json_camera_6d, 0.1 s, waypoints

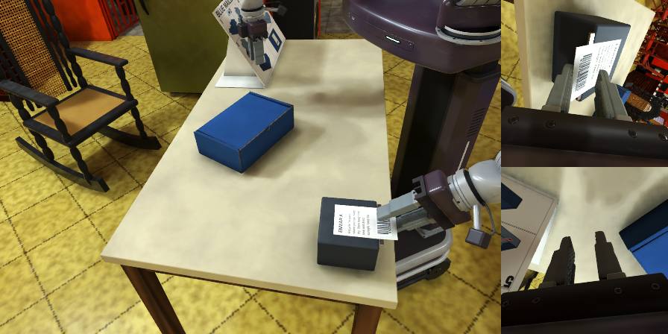R 20 -343 1133, 11 75 66, 36 59 -72, 29. L 262 98 678, -68 43 60, -70 -61 -36, 31. Base. Camera 634, -11 -75 -66
{"right": {"position": [0.020, -0.343, 1.133], "rotation": [0.925, -0.316, 0.210, 0.364, 0.585, -0.724], "gripper": 0.029}, "left": {"position": [0.262, 0.098, 0.678], "rotation": [-0.211, 0.664, -0.717, -0.702, -0.614, -0.361], "gripper": 0.031}, "base": [0.000, 0.000, 0.000]}

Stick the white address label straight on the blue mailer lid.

{"right": {"position": [0.020, -0.343, 1.134], "rotation": [0.925, -0.316, 0.209, 0.364, 0.585, -0.725], "gripper": 0.029}, "left": {"position": [0.257, 0.089, 0.670], "rotation": [-0.211, 0.665, -0.716, -0.701, -0.614, -0.363], "gripper": 0.009}, "base": [0.000, 0.000, -0.001]}
